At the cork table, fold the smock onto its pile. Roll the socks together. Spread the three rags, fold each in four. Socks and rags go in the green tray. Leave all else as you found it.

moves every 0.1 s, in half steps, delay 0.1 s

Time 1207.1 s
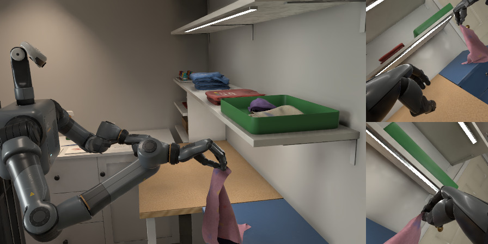C512 R522586490575567498567425498000t515542623i524550625m506547624r487548621e395612460 L460610583549587495413549508039t517481623i526425625m506425624r485425621e375612662

R483456521500496496500
R480450525500496496500
R478448529500496494500
R478450533500496494500
R478452535500494494500e510486495
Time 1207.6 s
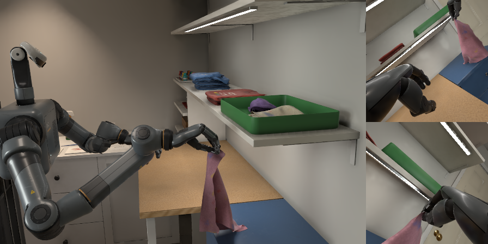C512 R517574496578563500563422500000t515542623i524550625m506547624r487548621e397610459 L460610583549587495413549508039t517481623i526425625m506425624r485425621e375612662

R477454539500494496500
R477460541500494496500
R477460543500492494500
R477462545500492494500
R477464547500494496500
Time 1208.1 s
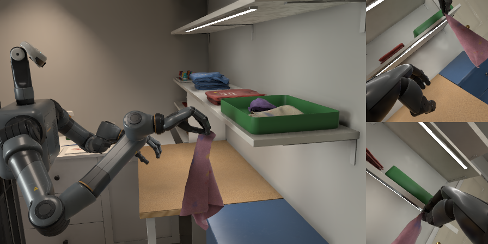C512 R511562507580559505559419504000t515542623i524549625m506547624r487548621e401607459 L460610583549587495413549508039t517481623i526425625m506425624r485425621e374612662

R477464549500494496500
R477466549500492496500
R477470549500492496500
R479472551500492496500e523490512
R478474553500492496500e525488514
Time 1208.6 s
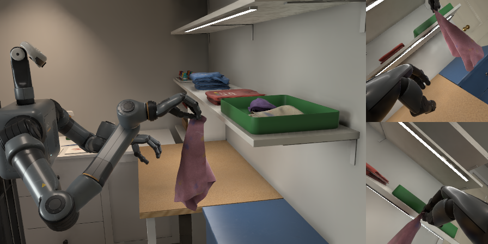C512 R505552521582556510555417507000t515542623i524549625m506547624r487548621e407605462 L460610583549587496413549508039t517481623i526425625m506425624r485425621e374612662

R478476553502492496500e523492518
R481482547502494498500e521494517
R485486541500494498500
R488490529
R491492519500496498500
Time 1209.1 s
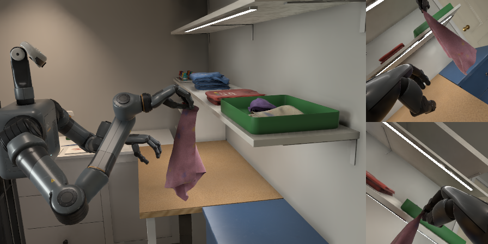C512 R500547534583554516553416510000t515542623i524549625m506547624r487548621e413603467 L460610583549587495413549508039t517481623i526425625m506425624r485425621e374612662

R495496512
hold
hold
hold
hold
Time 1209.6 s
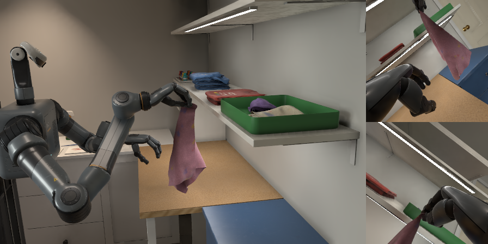C512 R499546537583553517552415511000t515542623i524549625m506547624r487548621e414603468 L460610583549587495413549508039t517481623i526425625m506425624r485425621e374612662

hold
hold
hold
hold
hold
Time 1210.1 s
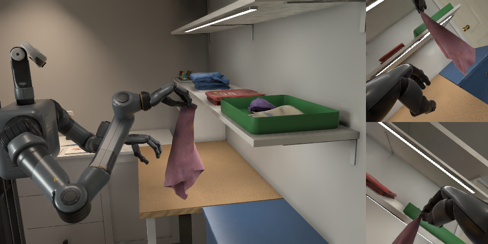C512 R499546537583553517552415511000t515542623i524549625m506547624r487548621e414603468 L460610583549587495413549508039t517481623i526425625m506425624r485425621e374612662

hold
hold
hold
hold
hold
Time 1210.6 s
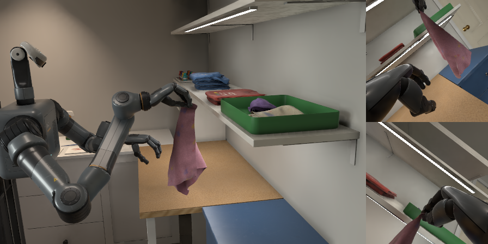C512 R499546537583553517552415511000t515542623i524549625m506547624r487548621e414603468 L460610583549587495413549508039t517481623i526425625m506425624r485425621e374612662

hold
hold
hold
hold
hold
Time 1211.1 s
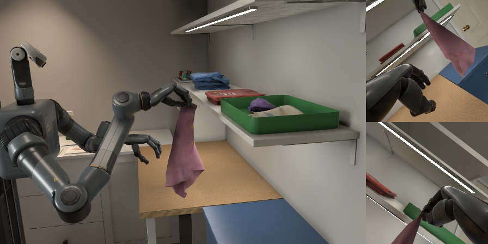C512 R499546537583553517552415511000t515542623i524549625m506547624r487548621e414603468 L460610583549587495413549508039t517481623i526425625m506425624r485425621e374612662

hold
hold
hold
hold
hold
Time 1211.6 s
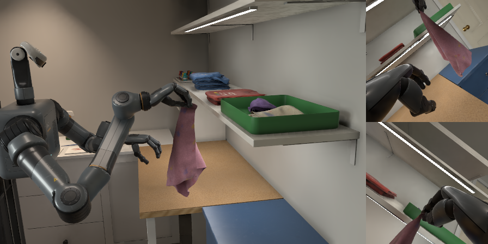C512 R499546537583553517552415511000t515542623i524549625m506547624r487548621e414603468 L460610583549587495413549508039t517481623i526425625m506425624r485425621e374612662

hold
hold
hold
hold
hold
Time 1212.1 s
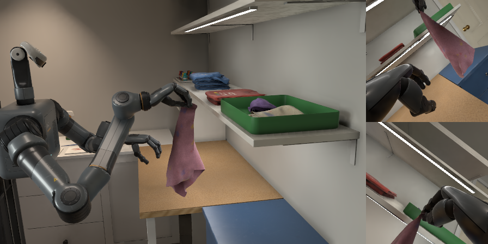C512 R499546537583553517552415511000t515542623i524549625m506547624r487548621e414603468 L460610583549587495413549508039t517481623i526425625m506425624r485425621e374612662

hold
hold
hold
hold
hold
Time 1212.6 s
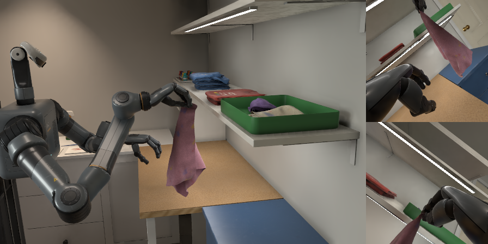C512 R499546537583553517552415511000t515542623i524549625m506547624r487548621e414603468 L460610583549587495413549508039t517481623i526425625m506425624r485425621e374612662

hold
hold
hold
hold
hold
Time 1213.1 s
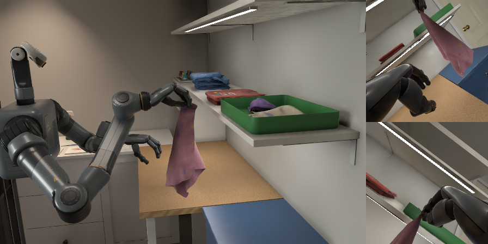C512 R499546537583553517552415511000t515542623i524549625m506547624r487548621e414603468 L460610583549587495413549508039t517481623i526425625m506425624r485425621e374612662

hold
hold
hold
hold
hold
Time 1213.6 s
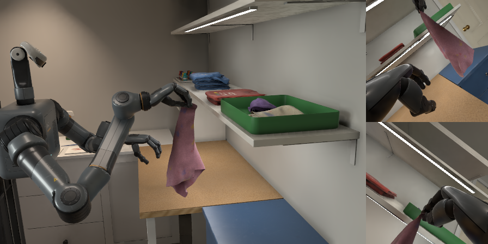C512 R499546537583553517552415511000t515542623i524549625m506547624r487548621e414603468 L460610583549587495413549508039t517481623i526425625m506425624r485425621e374612662

hold
hold
hold
hold
hold
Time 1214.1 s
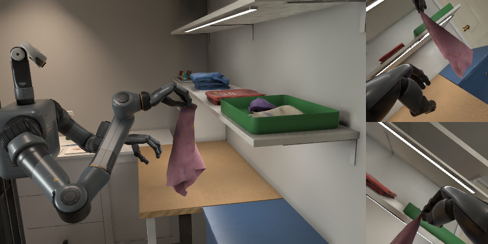C512 R499546537583553517552415511000t515542623i524549625m506547624r487548621e414603468 L460610583549587495413549508039t517481623i526425625m506425624r485425621e374612662

hold
R500500500500498500500
R500500502500494500500
R498498502500490502500
R498498502498486502500
R498498504498482500500
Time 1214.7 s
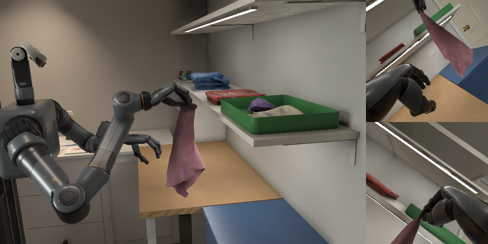C512 R498546537581554522552416514000t515542623i524549625m506547624r487548621e413602467 L460610583549587495413549508039t517481623i526425625m506425624r485425621e374612662

R500498506500480500500
R500498506500478502500
R500498504498478502500
R498498504498478502500
R498498504500478502500
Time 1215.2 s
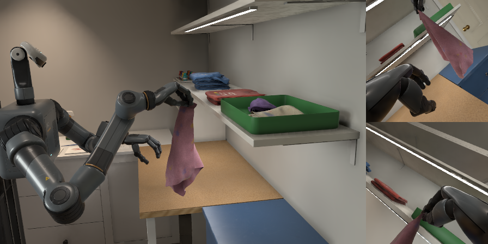C512 R498545539575555536549417526000t515542623i524549624m506548624r487548621e411599461 L460610583549587495413549508039t517481623i526425625m506425624r485425621e374612662

R500498506500478502500
R500498506498478502500
R500500506498478502500
R500500506498478502500
R500498506498478502500
